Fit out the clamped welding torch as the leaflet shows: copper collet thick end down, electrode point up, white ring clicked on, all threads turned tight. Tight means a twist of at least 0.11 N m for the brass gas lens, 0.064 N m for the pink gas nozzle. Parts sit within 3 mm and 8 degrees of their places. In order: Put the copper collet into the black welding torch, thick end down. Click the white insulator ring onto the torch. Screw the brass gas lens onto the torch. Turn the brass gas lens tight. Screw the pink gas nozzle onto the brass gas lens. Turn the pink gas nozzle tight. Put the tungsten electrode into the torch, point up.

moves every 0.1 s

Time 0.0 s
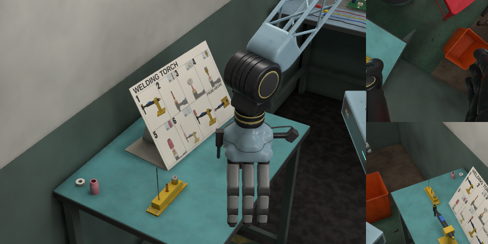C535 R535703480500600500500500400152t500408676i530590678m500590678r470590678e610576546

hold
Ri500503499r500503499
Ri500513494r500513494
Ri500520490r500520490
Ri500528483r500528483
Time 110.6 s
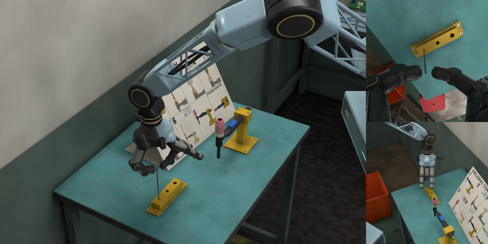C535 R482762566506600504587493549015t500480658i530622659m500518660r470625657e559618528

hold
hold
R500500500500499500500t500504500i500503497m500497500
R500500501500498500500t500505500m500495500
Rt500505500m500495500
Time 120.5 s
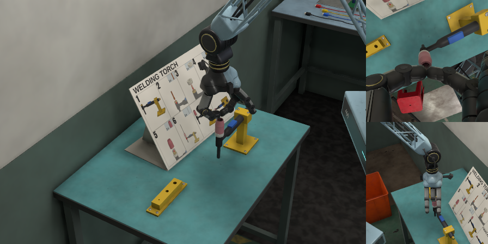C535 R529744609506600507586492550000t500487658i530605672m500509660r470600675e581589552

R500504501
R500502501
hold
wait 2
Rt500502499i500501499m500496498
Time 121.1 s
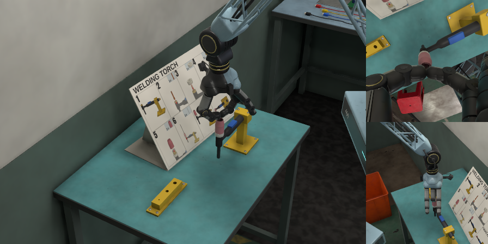C535 R529745610505600507586492550000t500487658i530605672m500509660r470600675e580589552

R499500500500499500500t500501500i500501500m500499500
Rt500499500m500501500
Ri500502499
Rt500498500m500500499
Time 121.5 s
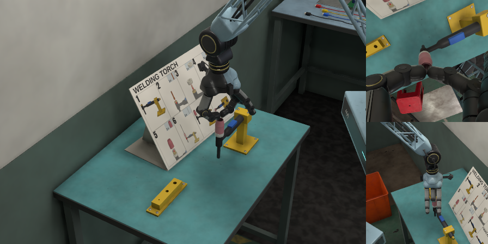C535 R529745610505600507586492551001t500486658i530606672m500511660r470600675e581589552

Rt500498500m500501500r500502499
Rt500494500i500502499m500505500r500503498
Rt500491500i500510493m500511500r500513492
R501498500t500489501i500513490m500512500r500514491
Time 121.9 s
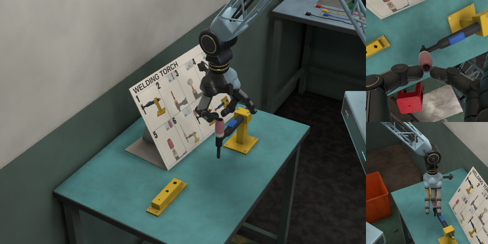C535 R529745610505600507586492551010t500482658i530609670m500515660r470604672e580589552

R501494500t500488500i500509493m500512500r500515490
R500488500t500488502i500505496m500511500r500512491
R500482500t500488501i500505496m500511500r500510492
R500476500t500488505m500511504
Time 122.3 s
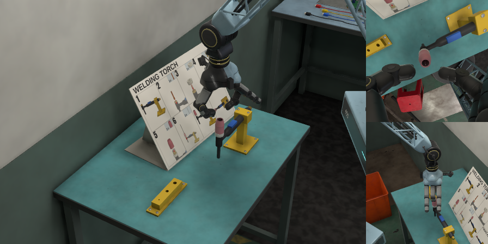C535 R529740610505600507586492551037t500469659i530615665m500529660r470621661e584587552

R500471500t500489509i500505496m500511509r500504496
R500467500t500493506i500505496m500508508
R500466500i500505496
R500469500i500505496r500504496
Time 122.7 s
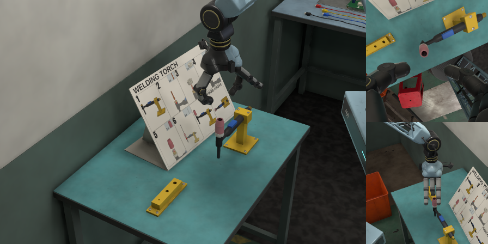C535 R529724609505600507586492551059t500458666i530620661m500540669r470621661e595581552

R500475500t500498501i500505495r500503497
R500481500t500500499
R500486501i500504496
R500491501t500500499r500503497
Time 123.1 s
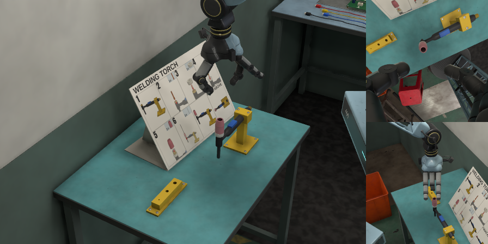C535 R529717610505600507586492551059t500458666i530621660m500540669r470620661e601578553

R500495500
Rt500499501r500503497
Ri500505496r500503497
Rr500503497
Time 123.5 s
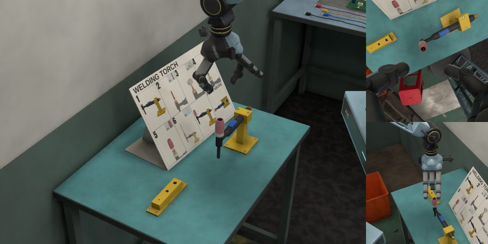C535 R529716610505600507586492551060t500457667i530623658m500540669r470618663e602578553

Ri500503497r500503497
Rr500503497
hold
Rr500505496
Rr500506495
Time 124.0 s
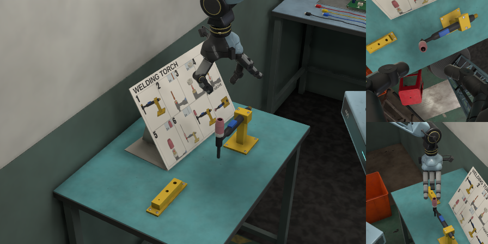C535 R529716610505600507586492551060t500457667i530625657m500540669r470616665e602578553

hold
Rr500505496
Rr500505496
Rr500505496
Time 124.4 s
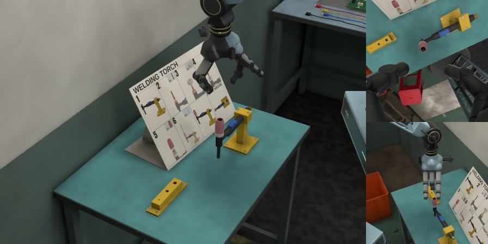C535 R529716610505600507586492551060t500457667i530625657m500540669r470621660e602578553

Rr500503497
hold
Rr500502498
hold
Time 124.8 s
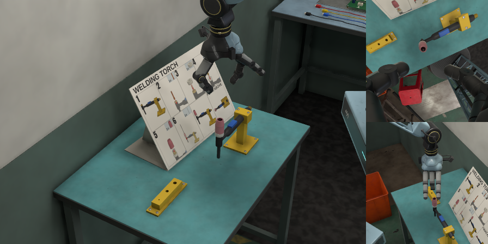C535 R529716610505600507586492551060t500457667i530625657m500540669r470624658e602578553

done
